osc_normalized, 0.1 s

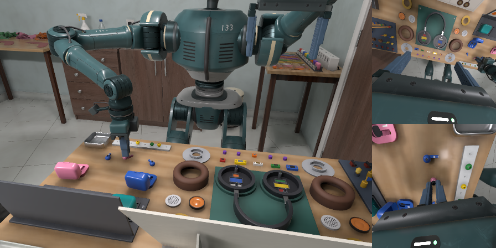R 412 -216 829, 0 0 -100, -98 -20 0, 10. L 494 175 1168, 0 0 -100, 0 -100 0, 110. Base. Camera 1017 75 1268, -87 -15 -47, -17 99 1

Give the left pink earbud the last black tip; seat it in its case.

[-0.001, 0.000, -0.018, 0.000, 0.000, 0.000, 0.92, 0.000, 0.000, 0.000, 0.000, 0.000, 0.000, -1.00, 0.000, 0.000, 0.000]
